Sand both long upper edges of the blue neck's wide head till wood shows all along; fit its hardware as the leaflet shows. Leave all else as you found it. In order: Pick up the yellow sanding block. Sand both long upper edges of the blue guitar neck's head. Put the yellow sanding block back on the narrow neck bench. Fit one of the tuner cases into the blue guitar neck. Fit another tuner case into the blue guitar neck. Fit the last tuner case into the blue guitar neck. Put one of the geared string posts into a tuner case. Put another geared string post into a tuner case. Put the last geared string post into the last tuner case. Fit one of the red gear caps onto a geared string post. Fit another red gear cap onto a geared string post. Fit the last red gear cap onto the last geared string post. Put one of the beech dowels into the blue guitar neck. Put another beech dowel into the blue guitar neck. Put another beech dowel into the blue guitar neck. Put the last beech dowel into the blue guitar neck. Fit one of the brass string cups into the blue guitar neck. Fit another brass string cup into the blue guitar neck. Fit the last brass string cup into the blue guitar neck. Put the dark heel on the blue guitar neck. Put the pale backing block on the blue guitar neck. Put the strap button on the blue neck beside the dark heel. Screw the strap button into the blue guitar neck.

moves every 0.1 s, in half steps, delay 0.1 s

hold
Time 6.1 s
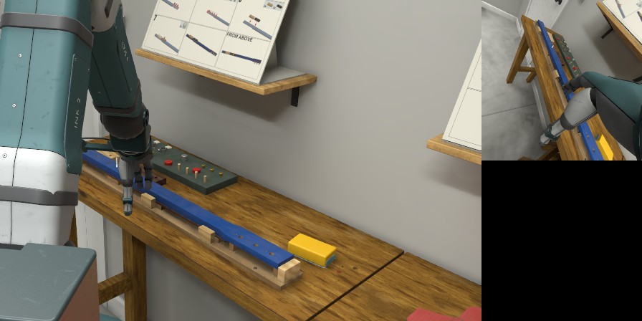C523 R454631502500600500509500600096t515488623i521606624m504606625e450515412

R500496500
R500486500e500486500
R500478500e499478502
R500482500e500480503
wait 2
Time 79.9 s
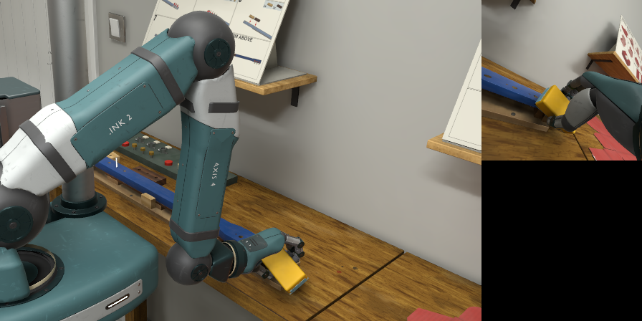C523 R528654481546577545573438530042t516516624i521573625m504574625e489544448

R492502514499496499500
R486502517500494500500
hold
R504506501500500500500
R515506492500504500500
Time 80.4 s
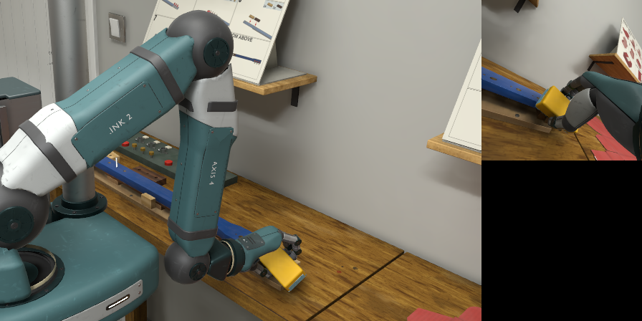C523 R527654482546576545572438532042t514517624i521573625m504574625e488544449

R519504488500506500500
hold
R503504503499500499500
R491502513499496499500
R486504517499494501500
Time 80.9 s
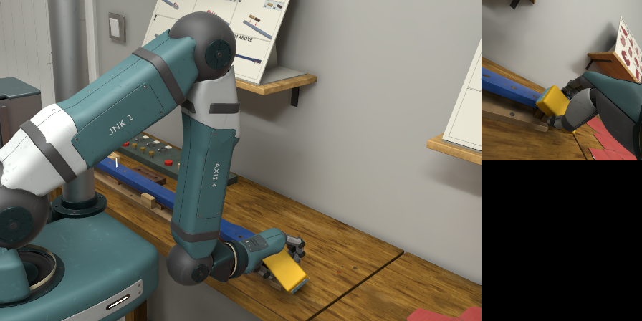C523 R528654482546576545572438531041t514517624i521573625m504574625e488544448

hold
R504506501500500500500
R514506491500504500500
R518504487500506500500
hold
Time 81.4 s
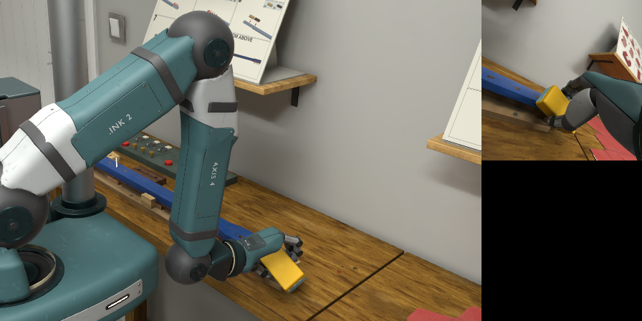C523 R528654481546577545573439531041t516516624i521573625m504573625e488544448

R503504503499500499500
R492502514499496499500
R485502519500494500500
R492504514
R504506501500500500500
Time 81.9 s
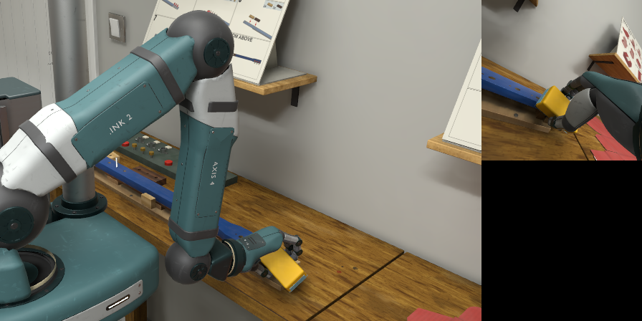C523 R527654483545577545572438532041t513517624i521573625m503574625e488543449

R514506491500504500500
R518504487500506500500
R515504492
R503504503500500500500
R491502513499496499500
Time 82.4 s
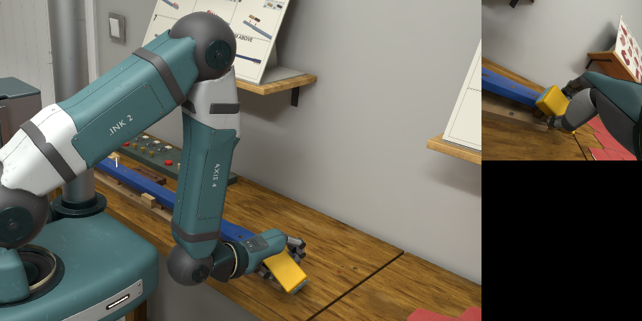C523 R528654481546576545572438531041t515517624i521573625m504574625e488544448

R488504519499494499500
R492504514
R503504503499500501500
R512506493499504501500
R518506487500506500500
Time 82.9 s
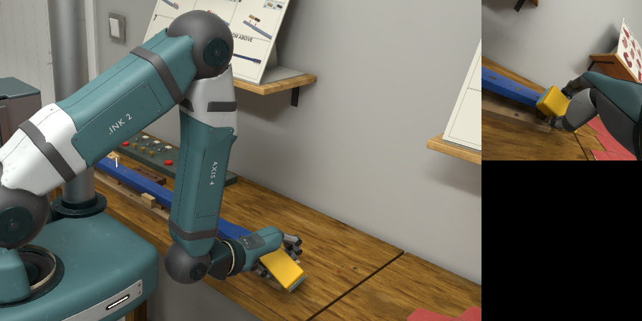C523 R527654482546577545572439532042t516517624i521573625m504574625e488543449

hold
R503502503500500500500
R492502514500496500500
R488504519500494500500
hold
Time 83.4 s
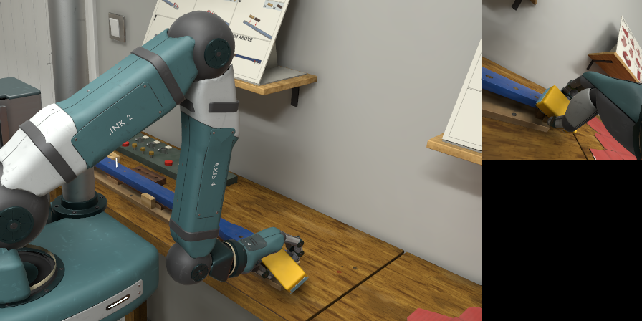C523 R527654482546577545572438532041t513517624i521573625m503574625e488544449

R504504501500500500500
R515506492500504500500
R519504488500504500500
hold
R503502503
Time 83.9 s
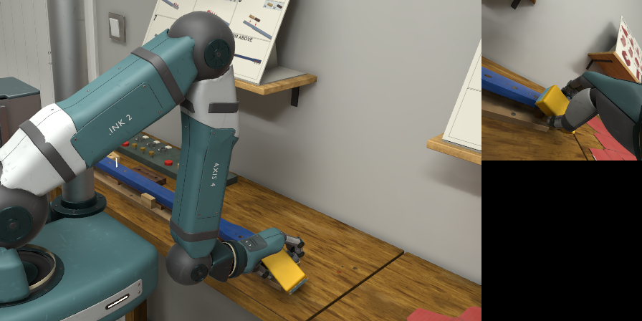C523 R528654481546577545573438531042t516516624i521573625m504573625e488544448

R492504512500496500500
R486504517499494499500
R489504517
R493506513
hold
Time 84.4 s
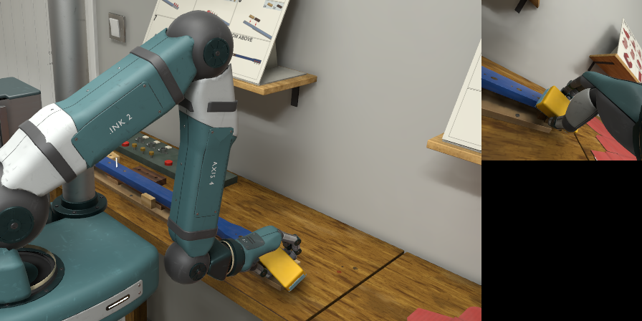C523 R526654483546576546571438533041t513517624i521573625m503574625e487544449

hold
hold
R503506506
R508506500499502501500
R512506493500504503500
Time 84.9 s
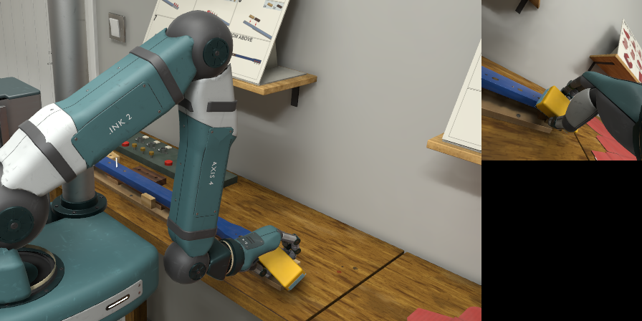C523 R527654483545577545572438533041t515517624i521573625m504574625e487543449

R518504490500506500500
hold
R503504503500500500500
R490504513500496500500
R486504517500494500500
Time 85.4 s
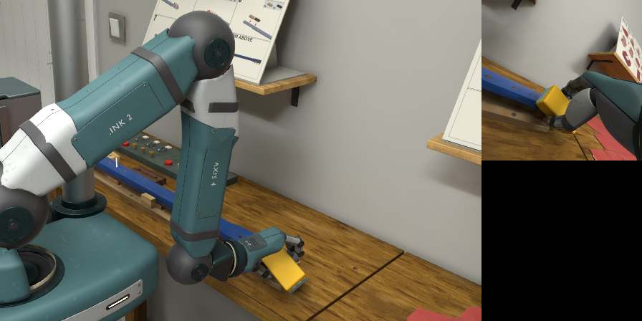C523 R527654482546577545572438532041t514517624i521573625m503574625e488543449

hold
R503506503500500500500
R514506494500504500500
R519504488500506500500
hold
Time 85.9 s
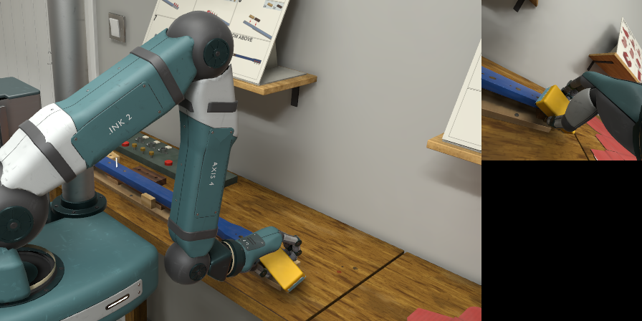C523 R527654482546577545572438531041t516516624i521573625m504573625e488544448

R503504503500500500500
R491504513500496500500
R486504517499494499500
hold
R503506503499500501500
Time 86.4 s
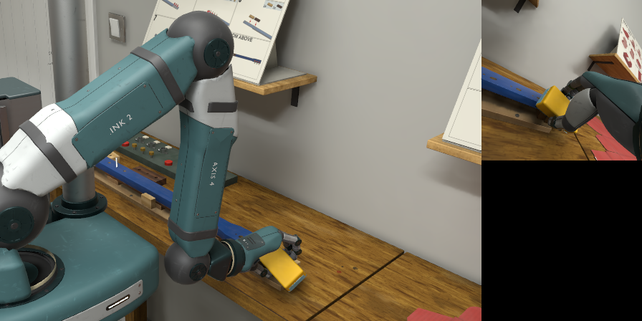C523 R526654483546576546571438533041t513517624i521573625m503574625e487544449

R514506494499504501500
R519504488500506500500
R515504492500504500500
R503504503500500500500
R491502513500496500500
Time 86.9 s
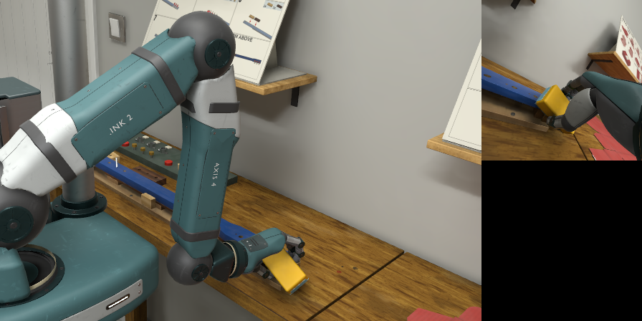C523 R528654482546577545572438531041t516517624i521573625m504574625e488544448

R486504517500494500500
hold
R503506503500500500500
R512506493500504500500
R519504488500504500500
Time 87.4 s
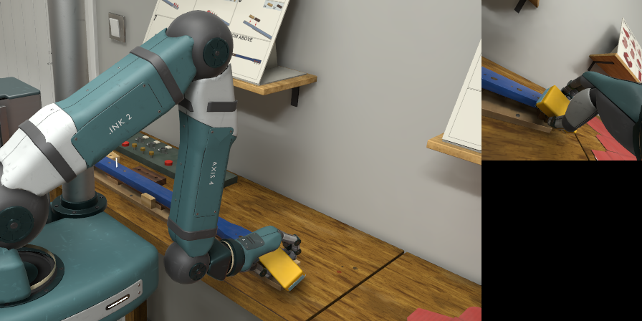C523 R527654482546577545572438532041t516516624i521573625m504574625e488544449

R515504492
R503502503
R491502513500496500500
R486504517500494500500
hold
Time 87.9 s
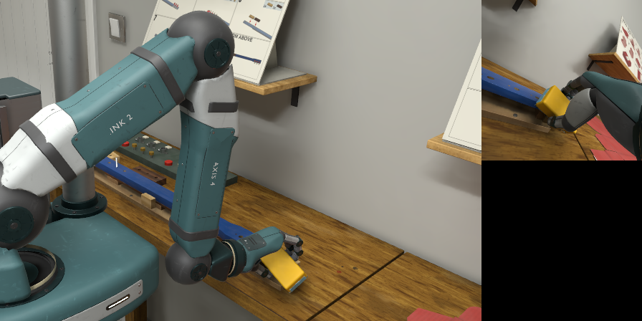C523 R527654483545576546572438532041t513517624i521573625m503574625e488544449

R503506503499500501500
R514506494499504501500
R519504488500504500500
R514504491
R503504503
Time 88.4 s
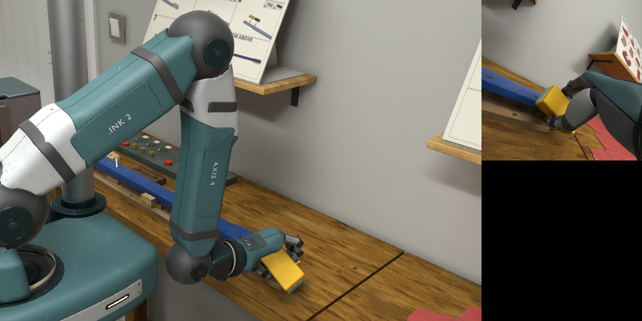C523 R528654482546577545572438531041t516516624i521573625m504573625e488544448

R491502513499496499500
R486504517499494499500
hold
R503506503499500501500
R512504493499504501500
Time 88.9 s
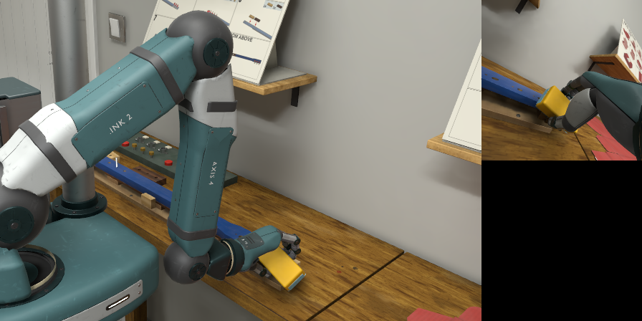C523 R526654483545577545571438533041t514517624i521573625m504574625e488544449

R518504487500506500500
hold
R502504504500500500500
R491502513500496500500
R485502519500494500500
